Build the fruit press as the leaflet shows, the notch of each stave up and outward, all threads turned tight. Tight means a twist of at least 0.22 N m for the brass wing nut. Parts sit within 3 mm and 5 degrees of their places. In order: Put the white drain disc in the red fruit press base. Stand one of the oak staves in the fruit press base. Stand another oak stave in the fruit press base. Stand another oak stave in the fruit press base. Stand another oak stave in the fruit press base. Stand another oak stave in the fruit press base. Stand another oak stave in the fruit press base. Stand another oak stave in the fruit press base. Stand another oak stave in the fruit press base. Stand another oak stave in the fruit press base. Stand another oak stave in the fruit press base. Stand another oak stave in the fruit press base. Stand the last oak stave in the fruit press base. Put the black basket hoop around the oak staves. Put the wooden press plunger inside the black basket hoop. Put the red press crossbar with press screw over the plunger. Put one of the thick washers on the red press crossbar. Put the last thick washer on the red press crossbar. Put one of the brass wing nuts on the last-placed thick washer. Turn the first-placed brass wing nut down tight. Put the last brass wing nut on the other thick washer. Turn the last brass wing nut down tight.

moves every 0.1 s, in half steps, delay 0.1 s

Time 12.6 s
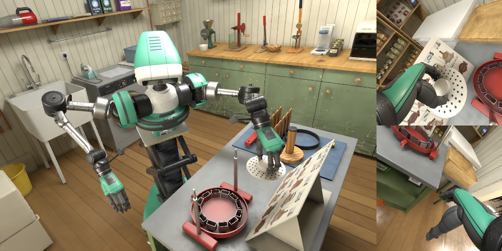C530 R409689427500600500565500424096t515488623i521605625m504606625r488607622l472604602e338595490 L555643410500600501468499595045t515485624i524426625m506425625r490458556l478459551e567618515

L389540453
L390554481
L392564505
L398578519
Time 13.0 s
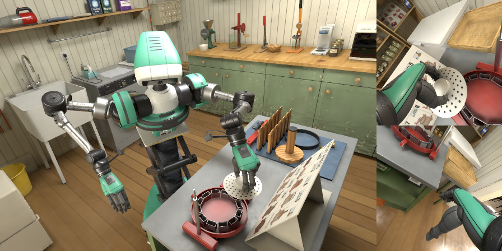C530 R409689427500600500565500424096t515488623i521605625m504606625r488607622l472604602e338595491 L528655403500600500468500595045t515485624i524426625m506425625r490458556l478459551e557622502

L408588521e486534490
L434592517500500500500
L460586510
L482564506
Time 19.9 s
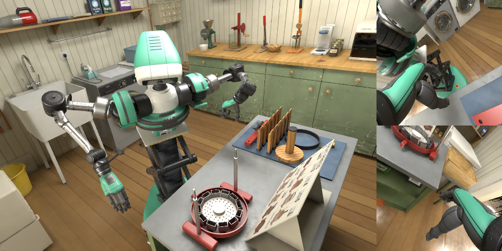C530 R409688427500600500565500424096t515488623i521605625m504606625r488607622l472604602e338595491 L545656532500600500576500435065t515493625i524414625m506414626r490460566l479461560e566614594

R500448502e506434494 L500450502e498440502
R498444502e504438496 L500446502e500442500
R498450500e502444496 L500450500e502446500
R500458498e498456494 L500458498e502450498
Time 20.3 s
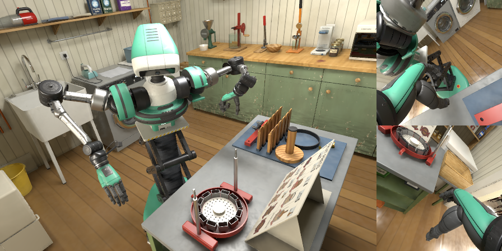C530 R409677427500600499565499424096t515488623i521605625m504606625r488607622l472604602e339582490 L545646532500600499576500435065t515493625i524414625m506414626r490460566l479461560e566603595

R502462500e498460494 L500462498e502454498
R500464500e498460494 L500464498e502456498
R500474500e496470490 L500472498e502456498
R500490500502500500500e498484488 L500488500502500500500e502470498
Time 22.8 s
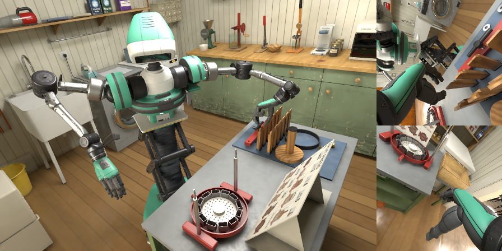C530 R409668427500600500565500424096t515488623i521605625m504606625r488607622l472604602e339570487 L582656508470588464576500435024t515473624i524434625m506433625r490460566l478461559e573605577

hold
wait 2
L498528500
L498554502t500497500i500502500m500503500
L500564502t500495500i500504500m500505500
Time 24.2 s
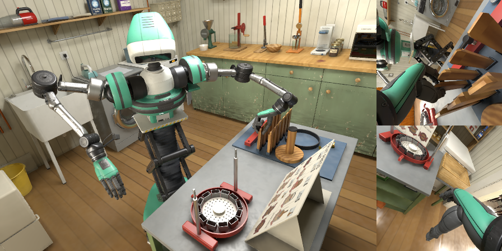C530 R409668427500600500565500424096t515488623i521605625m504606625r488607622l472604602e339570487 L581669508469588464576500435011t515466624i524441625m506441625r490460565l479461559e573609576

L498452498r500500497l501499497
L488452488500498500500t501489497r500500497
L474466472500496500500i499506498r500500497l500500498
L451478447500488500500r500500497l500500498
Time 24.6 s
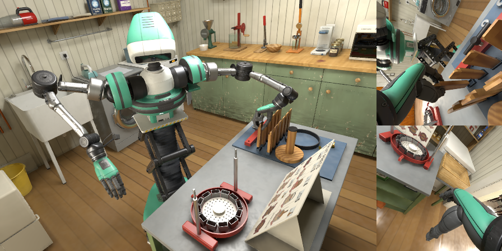C530 R409668427500600500565500424096t515488623i521605625m504606625r488607622l472604602e339570487 L580661507470588464577500436010t515466624i524441625m507441625r490460562l479460556e573607577

L433482423500480500500
L419482411500474500500r500499497l500499498
L413482405498470500500e504512470
L411482403498466500500r500499498l500499498e504510466
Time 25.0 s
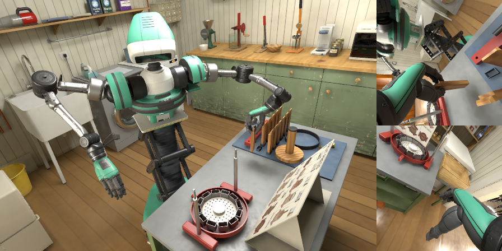C530 R409668427500600500565500424096t515488623i521605625m504606625r488607622l472604602e339570487 L563657488478589459587499451010t515466624i524441625m507441625r490459558l479459553e573610571

L411482401498462500500
L409484401498460500500r499499499l500499498
L409486401498460500500
L411488401498458500500
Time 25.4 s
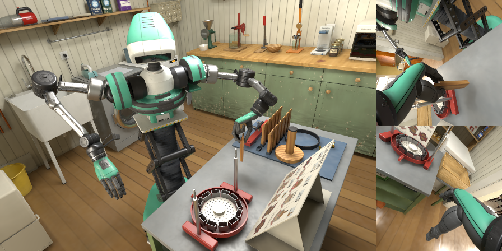C530 R409668427500600500565500424096t515488623i521605625m504606625r488607622l472604602e339570487 L544654467491589455597499477010t515466624i524441625m507441625r490458557l478458551e573615562

L413488399498458500500r500499499
L413490397498458500500
L417492393498456500500e481514414
L419494391498458500500e475508406
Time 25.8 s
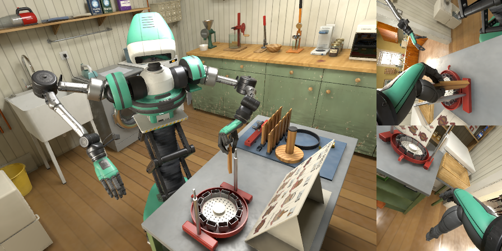C530 R409668427500600500565500424096t515488623i521605625m504606625r488607622l472604602e339570487 L528652448503589454600498504010t515466624i524441625m507441625r490458556l478458551e571619550

L423494389498460500500e465506400
L423496389498460500500e455506399
L425496387496462500500e443500397
L427498385496464500500e433496397
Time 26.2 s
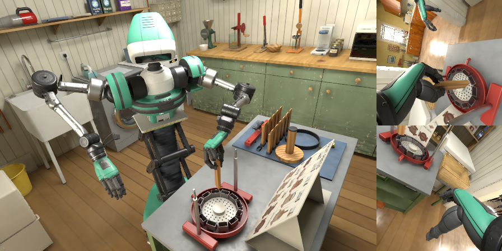C530 R409668427500600500565500424096t515488623i521605625m504606625r488607622l472604602e339570487 L512651424516589457594499533010t515466624i524441625m507441625r490458556l478458551e563620528

L429498387496468500500e423490401
L433500395498474500500
L443500411498478500500
L467514446496486498500
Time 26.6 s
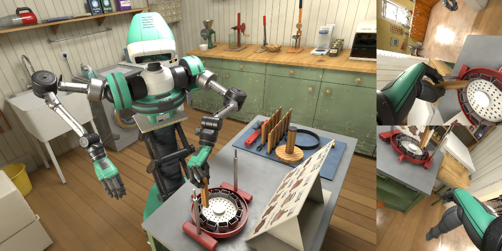C530 R409668427500600500565500424096t515488623i521605625m504606625r488607622l472604602e339570487 L497651402524589461585500552010t515466624i524441625m507441625r490458556l478458551e547618507

L490524480
L504524498
L502514502
hold
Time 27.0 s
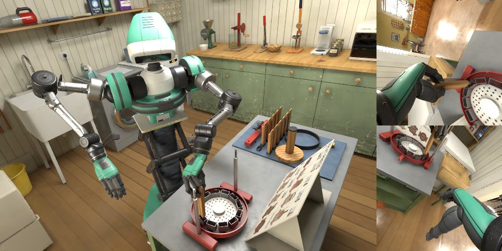C530 R409668427500600500565500424096t515488623i521605625m504606625r488607622l472604602e339570487 L495655397526588461583500556010t515466624i524441625m507441625r490458556l478458551e540619502

L500502500
hold
hold
hold
L502508506500508500500
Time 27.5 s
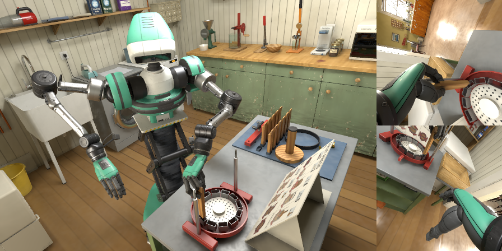C530 R409668427500600500565500424096t515488623i521605625m504606625r488607622l472604602e339570487 L495656397526588461583500556010t515466624i524441625m507441625r490458556l478458551e541619502

L502516510500512500500
L502516506500510500500
L502512500
L500512498
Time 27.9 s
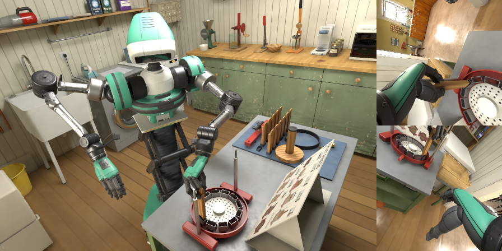C530 R409668427500600500565500424096t515488623i521605625m504606625r488607622l472604602e339570487 L495658398524588459586500551010t515466624i524441625m507441625r490458556l478458551e541621504

L498512498
L500512500
L500510500
L500506500
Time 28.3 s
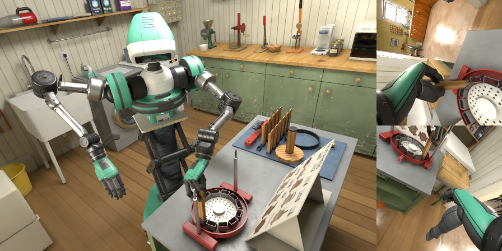C530 R409668427500600500565500424096t515488623i521605625m504606625r488607622l472604602e339570487 L495661398524588459587500550010t515466624i524441625m507441625r490458556l478458551e541622503

L500502500
hold
hold
L500512502
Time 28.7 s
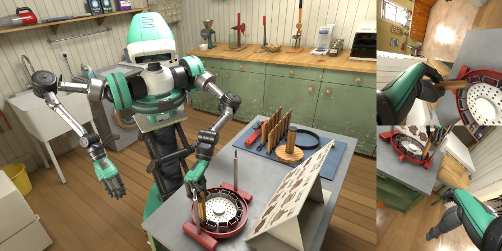C530 R409668427500600500565500424096t515488623i521605625m504606625r488607622l472604602e339570487 L495662398524588459587500550010t515466624i524441625m507441625r490458556l478458551e541622504

L500524502
L500526502
L500516500t500492497i499504499m499504498
L500506500t500497499i500501499m500501499
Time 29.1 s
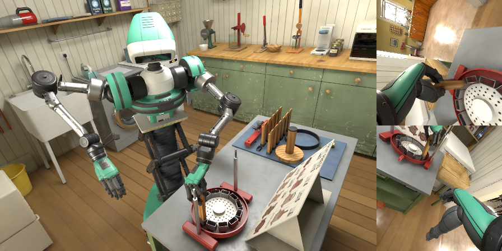C530 R409668427500600500565500424096t515488623i521605625m504606625r488607622l472604602e339570487 L495666398524588459586500550010t515466624i524441625m506441625r490458556l478458551e540624504

Lt500501500i500499500m500499500
Lt500501500i500499500m500499500
Lt500502500i500498500m500498500
Lt500502500i500497500m500497500
Lt500505500i500495500m500494500r500501501l500501501
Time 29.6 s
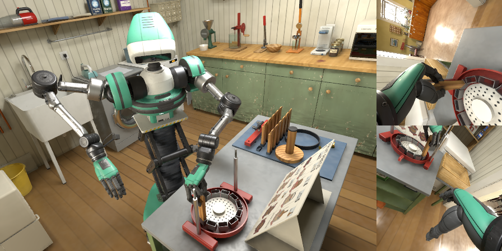C530 R409668427500600500565500424096t515488623i521605625m504606625r488607622l472604602e339570487 L495667398524588459587500550013t515468624i524439625m506440625r490458556l478458551e540624504

Lt500504500r500503503
Lr500502506l501502505
Ll501501503
Ll501501506
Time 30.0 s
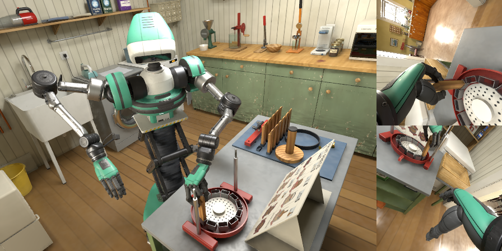C530 R409668427500600500565500424096t515488623i521605625m504606625r488607622l472604602e339570487 L495667398524588459587500550023t515472624i524434625m506434625r490460560l478460554e540624504

Lr500500502
L500494500r500500502l500501504
L500470500r500500502l500500502
L500442502r500500502
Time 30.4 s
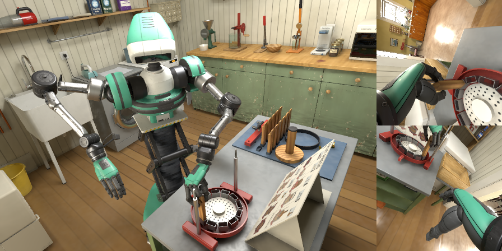C530 R409668427500600500565500424096t515488623i521605625m504606625r488607622l472604602e339570487 L495666398524588459587500550023t515472624i524434625m506434625r490460563l479461559e540624504

L506434514r500500502
L514440530e534474514
L529444558
L545450585
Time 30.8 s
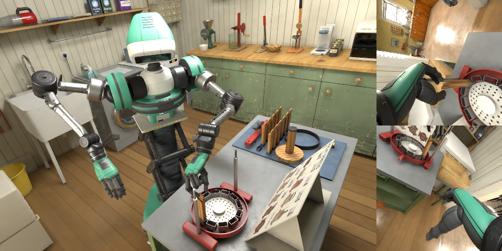C530 R409668427500600500565500424096t515488623i521605625m504606625r488607622l472604602e339570487 L497652402524588459587500550023t515472624i524434625m506434625r490460566l479461560e548619508

L563466603502500498500
L575486611
L581506609506510502500
L587520605510520504500
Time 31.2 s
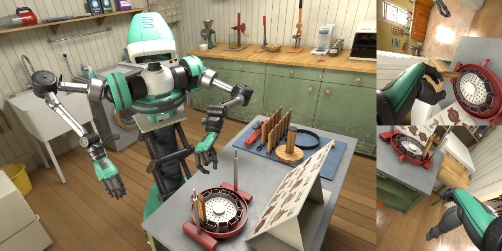C530 R409668427500600500565500424096t515488623i521605625m504606625r488607622l472604602e339570487 L509646421525587458587499550023t515472624i524434625m506434625r490460566l479461560e560618522

L591528599516532504500
L595530597520544504500
L597528595522552506500
L597524593524556506500e513484542
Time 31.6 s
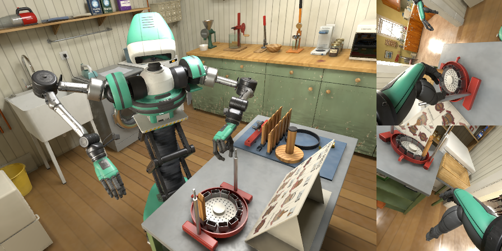C530 R409668427500600500565500424096t515488623i521605625m504606625r488607622l472604602e339570487 L530652445512592464597497525023t515472624i524434625m506434625r490460566l479461560e571618546

L599518591526558504500
L601510589526560500500
L601506589526560498500
L603500587526560496500
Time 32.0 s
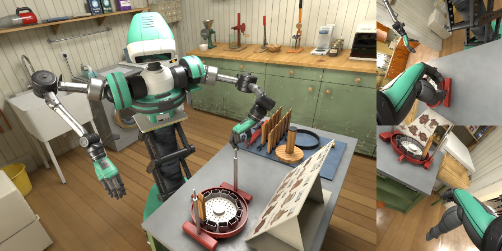C530 R409668427500600500565500424096t515488623i521605625m504606625r488607622l472604602e339570487 L551656465499598478598497482023t515472624i524434625m506434625r490460566l479461560e572614549

L605494585524556494500e502482488
L603490583522550494500e508460496
L597488579518542492500e512434508
L591488575514532492500e510420516
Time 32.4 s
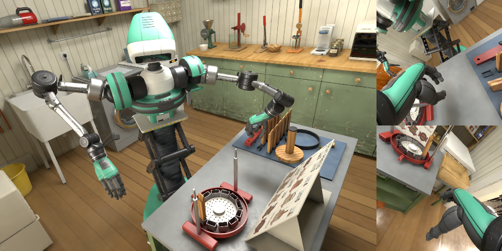C530 R409668427500600500565500424096t515488623i521605625m504606625r488607622l472604602e339570487 L573655483498600494584499446023t515472624i524434625m506434625r490460566l479461560e574606549

L587490573508520496500e506430524
L585494569504508498500e504454524
L561504551e502474518
L528516522e500488504
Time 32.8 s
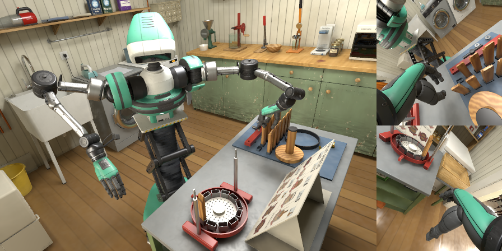C530 R409668427500600500565500424096t515488623i521605625m504606625r488607622l472604602e339570487 L589653497500600499577500436023t515472624i524434625m506434625r490460566l479461560e575596553

L506518504
hold
L500502500
hold
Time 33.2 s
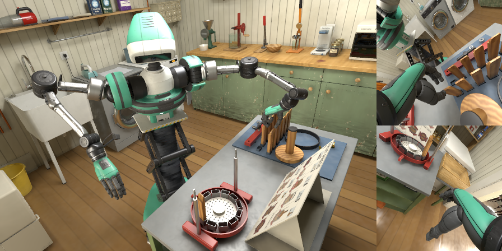C530 R409668427500600500565500424096t515488623i521605625m504606625r488607622l472604602e339570487 L592656500500600500577500436023t515472624i524434625m506434625r490460566l479461560e575595554

hold
hold
hold
hold
L498524496500502500500
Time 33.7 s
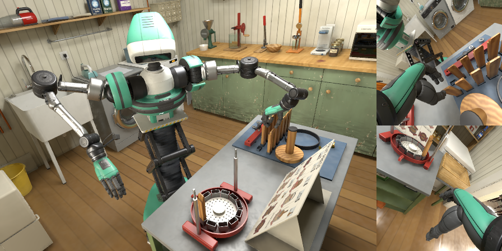C530 R409668427500600500565500424096t515488623i521605625m504606625r488607622l472604602e339570487 L593656500500600500577500436023t515472624i524434625m506434625r490460566l479461560e575595554

L496550492500504500500t500499500i500502500m500502500
L498560494t500496500i500504500m500505500
L500554498
L500534500i500504500m500505500
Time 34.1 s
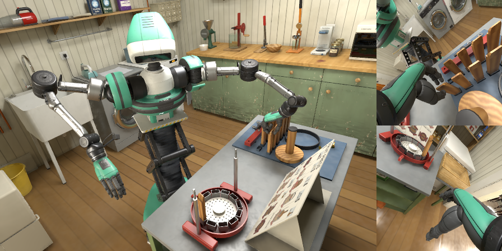C530 R409668427500600500565500424096t515488623i521605625m504606625r488607622l472604602e339570487 L592666498500600500576500434018t515470624i524437625m506437625r490460566l479461560e574598551

Lt500497500i500504500m500505500
Li500504500m500505500
Lt500497500i500504500m500502500
Lt500502500i500505500m500499500
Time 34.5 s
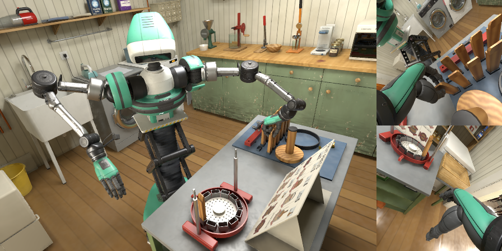C530 R409668427500600500565500424096t515488623i521605625m504606625r488607622l472604602e339570487 L592669499500600500576500434012t515468624i524441625m506442626r490460566l479461560e574599551

L500496502t500497499i500501500m500502499
L500474502t501492498i499502499m500505498r500500498l500500498
L498452498t501486496i499503498m500507497r500500497l501500497
L490454484500494500500t501486496i499505498r500500497e500482496
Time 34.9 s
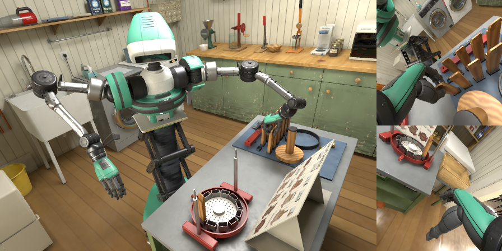C530 R409668427500600500565500424096t515488623i521605625m504606625r488607622l472604602e339570487 L592664498500600500576500435010t515467624i524442625m507443625r490460564l479461558e574598552

L480470464500486500500i499506498r500500497l501499497e498486478
L463480432500474498500r500500497e494494462
L447486407498460496500r500500497l500500498e491498454
L435488391496448494500m499507497r500500497l500500498e489498454
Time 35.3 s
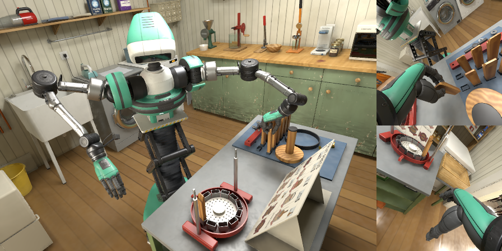C530 R409668427500600500565500424096t515488623i521605625m504606625r488607622l472604602e339570487 L586659488501600499584499446010t515467624i524442625m507443625r490460561l479460555e574596548

L433486385496438490500e489498454
L431486383496432488500r500499498l500499498e488492460
L429484383496428490500e488490462
L427480383498426490500e484484460
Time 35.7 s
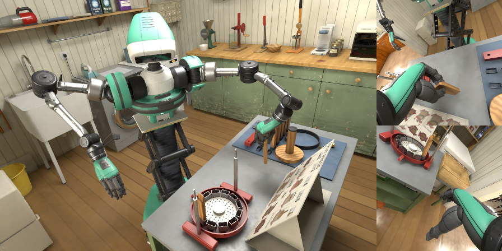C530 R409668427500600500565500424096t515488623i521605625m504606625r488607622l472604602e339570487 L572657464509600500599491489010t515467624i524442625m506443625r490460558l478459553e571595537

L425478385500424492500r500499498l500499498
L423472387498424494500
L421470391498426496500
L415472395496428500500r499498499e471476454
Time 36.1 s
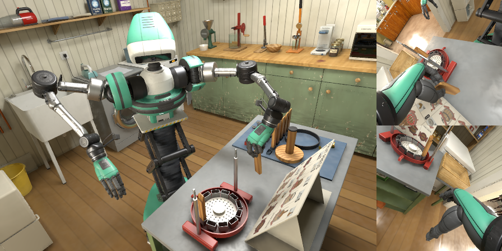C530 R409668427500600500565500424096t515488623i521605625m504606625r488607622l472604602e339570487 L556652440513599507589485542009t515467624i524442625m506443625r490459556l478458551e567592528

L411478399494430504500e467474452
L407486403492436506500e463478454
L403492407488444506500e457478449
L401500409488458506500e447488443
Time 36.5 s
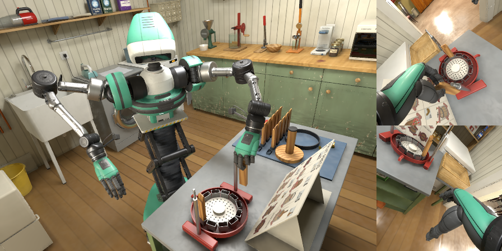C530 R409668427500600500565500424096t515488623i521605625m504606625r488607622l472604602e339570487 L536648419506599509560489580009t515467624i524442625m506443625r490457556l478458551e559588517

L399500411488472506500e437496439
L397506411488486504500e425510433
L401508413490496502500e411522431
L413512427492500502500e411526437
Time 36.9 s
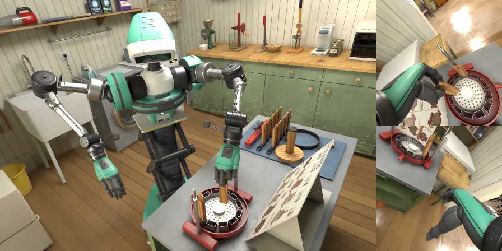C530 R409668427500600500565500424096t515488623i521605625m504606625r488607622l472604602e339570487 L512649398500600502545498589009t515467624i524442625m506443625r490457556l478458551e541588499

L431516443e419530455
L464526468
L488528488
L502522498
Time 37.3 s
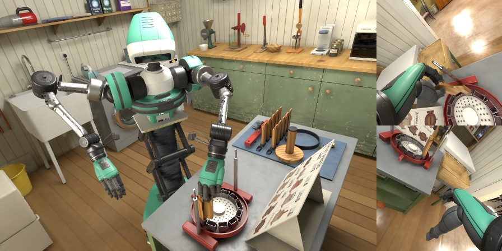C530 R409668427500600500565500424096t515488623i521605625m504606625r488607622l472604602e339570487 L502653390500600501545499589009t515467624i524442625m506443625r490457556l478458551e529593493

L502514502
hold
hold
hold
L502510502
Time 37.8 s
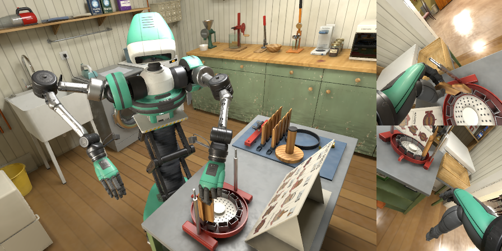C530 R409668427500600500565500424096t515488623i521605625m504606625r488607622l472604602e339570487 L502656390500600500545500589009t515467624i524442625m506443625r490457556l478458551e529595493

L502518502
L502518502
L502512500
L502510500
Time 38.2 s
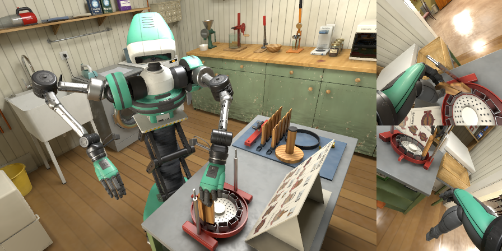C530 R409668427500600500565500424096t515488623i521605625m504606625r488607622l472604602e339570487 L503659391500600500545500589009t515467624i524442625m506443625r490457556l478458551e530597493

L500510500
L500512500
L500512500
L500508500
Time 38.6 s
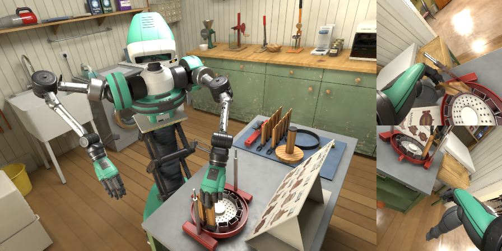C530 R409668427500600500565500424096t515488623i521605625m504606625r488607622l472604602e339570487 L503661390500600500545500589009t515467624i524442625m506443625r490457556l478458551e529599493

hold
hold
hold
L500512500
